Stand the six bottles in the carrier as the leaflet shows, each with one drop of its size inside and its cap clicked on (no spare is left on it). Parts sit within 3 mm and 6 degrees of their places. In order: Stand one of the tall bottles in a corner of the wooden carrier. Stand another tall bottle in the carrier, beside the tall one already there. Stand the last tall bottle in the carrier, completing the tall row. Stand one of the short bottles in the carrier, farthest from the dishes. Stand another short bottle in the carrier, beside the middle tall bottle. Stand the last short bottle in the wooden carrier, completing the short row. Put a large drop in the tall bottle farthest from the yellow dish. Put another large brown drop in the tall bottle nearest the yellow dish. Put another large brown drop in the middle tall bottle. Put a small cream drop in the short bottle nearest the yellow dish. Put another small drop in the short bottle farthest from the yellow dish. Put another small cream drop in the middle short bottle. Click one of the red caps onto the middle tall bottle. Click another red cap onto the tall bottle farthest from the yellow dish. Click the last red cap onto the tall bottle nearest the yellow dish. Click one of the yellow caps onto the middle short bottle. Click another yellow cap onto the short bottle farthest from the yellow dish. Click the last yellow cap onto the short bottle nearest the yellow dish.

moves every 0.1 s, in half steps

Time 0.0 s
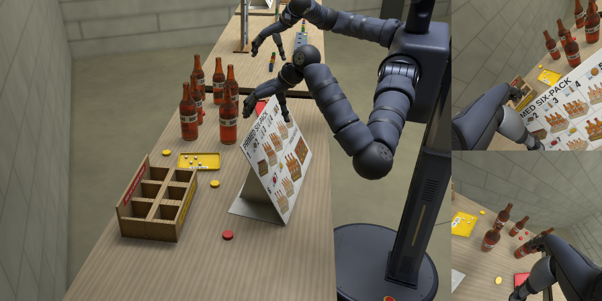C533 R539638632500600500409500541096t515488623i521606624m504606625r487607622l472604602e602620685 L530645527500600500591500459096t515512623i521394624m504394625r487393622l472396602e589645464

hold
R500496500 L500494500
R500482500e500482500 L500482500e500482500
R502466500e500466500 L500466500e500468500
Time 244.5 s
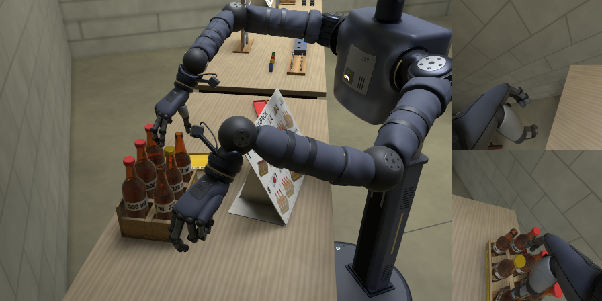C533 R461654514500600500425500434087t515496625i524598626m506597626r490540563l478540556e507594608 L483646403500600500575500566044t515483625i524424626m507423625r490460566l479461559e578624427

R579496571500456500500r500500502l500500502e523496600
R581522573500452500500e526514595
R574542568500452498500r500500501l500500502e528526585
R558568555500450498500
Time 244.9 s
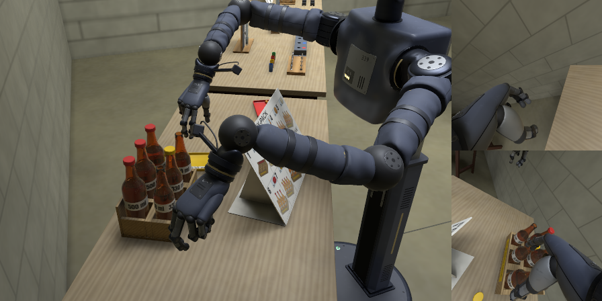C533 R479657531499600500455499411092t515493624i524600626m506600625r490541565l478540558e513596629 L483645403500600500575500566044t515483625i524424626m507423625r490460566l479461559e578624427

R541592541500450498500l501500501
R526610532500450498500
R515620526500450498500
R512624521500452500500e499570485
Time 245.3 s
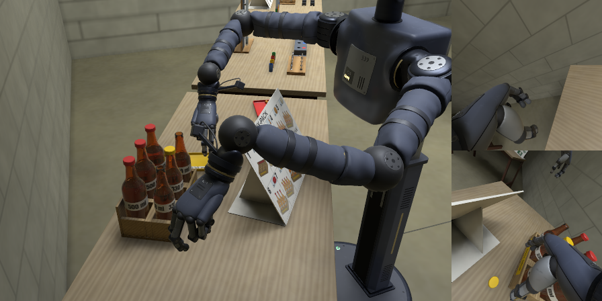C533 R486676538500600500487500401092t515493624i524600626m506600625r490540566l479540559e515610633 L483646403500600500575500566044t515483625i524424626m507423625r490460566l479461559e578624427

R512622521500452500500e500570480
R511610518500454500500e501570474
R509598516498460502500e503564474
R506570511498470502500
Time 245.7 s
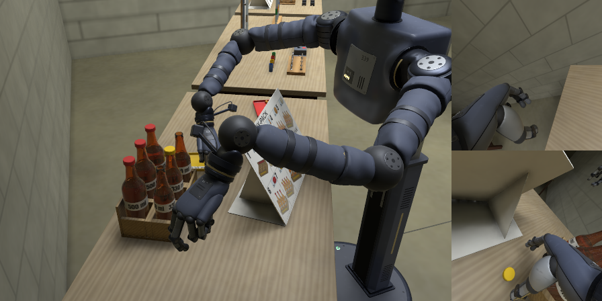C533 R488705543500600500525500403092t515493625i524600626m506600625r490540566l479540559e515625628 L483646403500600500575500566044t515483625i524424626m507423625r490460566l479461559e578624427

R505544507500482500500
R503520505502492500500
hold
R500500500500498502500
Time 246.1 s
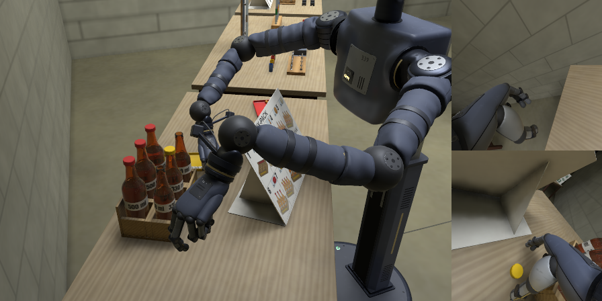C533 R489711544501600500533500406092t515493625i524600626m506600625r490540566l479540559e515629626 L483646403500600500575500566044t515483625i524424626m507423625r490460566l479461559e578624427

hold
hold
hold
hold
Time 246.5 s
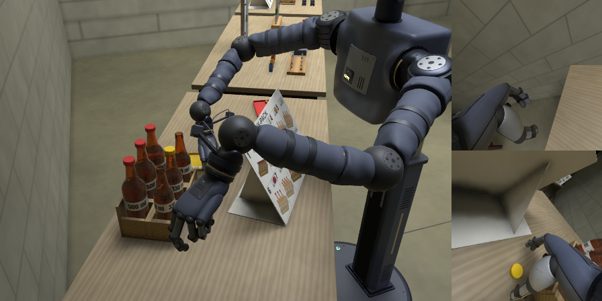C533 R489711544500600500534500406092t515493625i524600626m506600625r490540566l479540559e515629626 L483646403500600500575500566044t515483625i524424626m507423625r490460566l479461559e578624427

R500498500
hold
R500498500
hold
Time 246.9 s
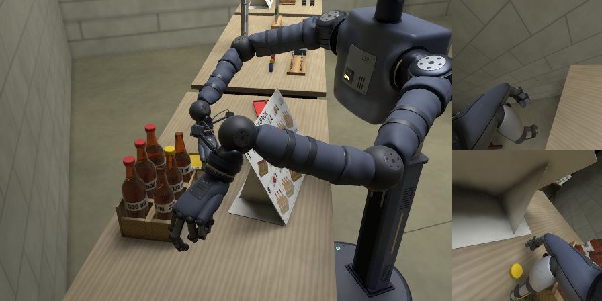C533 R489711544500600500534500406092t515493625i524600626m506600625r490540566l479540559e515629626 L483646403500600500575500566044t515483625i524424626m507423625r490460566l479461559e578624427

hold
hold
hold
hold
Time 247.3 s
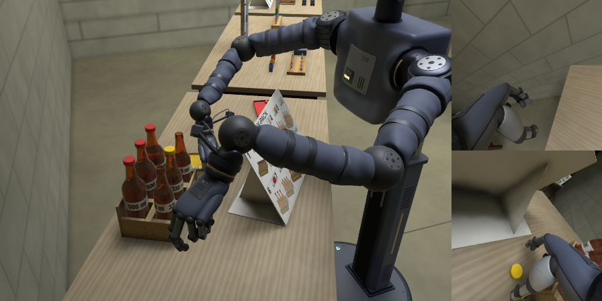C533 R489710544500600500534500406092t515493625i524600626m506600625r490540566l479540559e515629626 L483646403500600500575500566044t515483625i524424626m507423625r490460566l479461559e578624427

hold
hold
R498514502t500508500i500493500m501492500
R495530503t500511500i500489500m501488500
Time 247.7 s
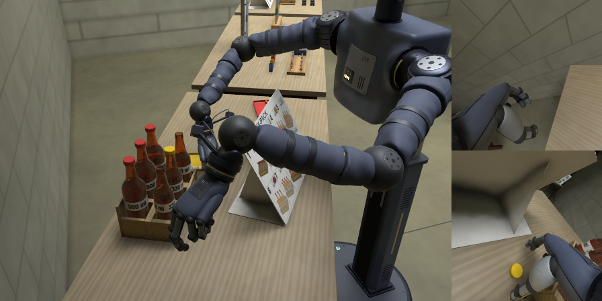C533 R489712544500600500534500406087t515496625i524598626m506598625r490540566l479540559e515629625 L483646403500600500575500566044t515483625i524424626m507423625r490460566l479461559e578624427

R495540503t500510500i500490500m500488500
R495540503t500510500i500491500m500488500
R498530502t500510500i500490500m500488500
R498516500t500510500i500491500m500488500
